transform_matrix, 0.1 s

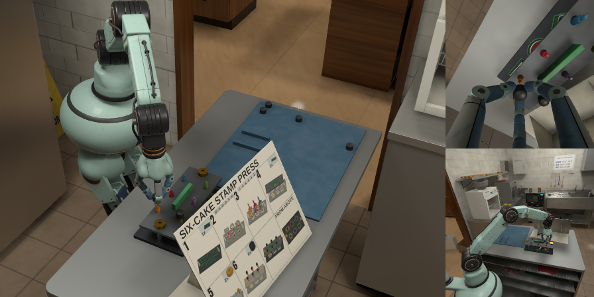R 341 -514 121, 0 -1 -100, 100 3 0, 19, tips 0 -16 145, 14 9 146, -16 9 146. Base. Camera 859 -1611 1211, -23 76 -61, 95 31 2
matrix: -0.033 0.999 -0.004 0.341 0.999 0.033 -0.008 -0.514 -0.008 -0.004 -1.000 0.121; gripper: 0.019; thumb: 0.000 -0.016 0.145; index: 0.014 0.009 0.146; middle: -0.016 0.009 0.146
base: 0.000 0.000 0.000

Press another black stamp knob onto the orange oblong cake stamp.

matrix: -0.033 0.999 -0.004 0.342 0.999 0.033 -0.008 -0.513 -0.008 -0.004 -1.000 0.111; gripper: 0.004; thumb: 0.000 -0.014 0.145; index: 0.010 0.008 0.144; middle: -0.009 0.005 0.143
